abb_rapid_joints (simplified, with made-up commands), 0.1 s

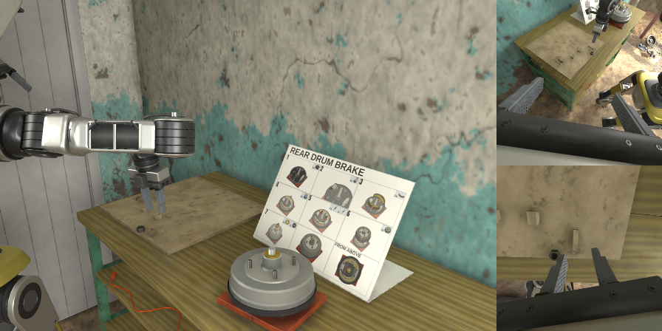R joints 64 94 -81 135 -105 79 64, 276 -365 94, 3 -8 -100, -36 -93 7, 40. L joints 79 48 -44 99 123 -90 138, 411 123 389, -7 -77 -64, -98 16 -9, 110. Torso joints 453. Base. Camera -826 -841 631, 93 17 -34, 18 -98 -2
T_ROB_R: MoveAbsJ [63.9,94.3,-80.6,135.1,-105.3,79.0,64.3], v10, fine, tool0;
T_ROB_R: g_MoveTo 39.6;
T_ROB_L: MoveAbsJ [79.4,48.1,-43.7,99.0,122.8,-89.8,138.4], v10, fine, tool0;
T_ROB_L: g_MoveTo 110.0;
Set_torso [452.7];
Set_base [0.0,0.0,0.0];

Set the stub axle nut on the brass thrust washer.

T_ROB_R: MoveAbsJ [63.1,88.4,-80.2,134.6,-104.9,79.3,61.6], v300, fine, tool0;
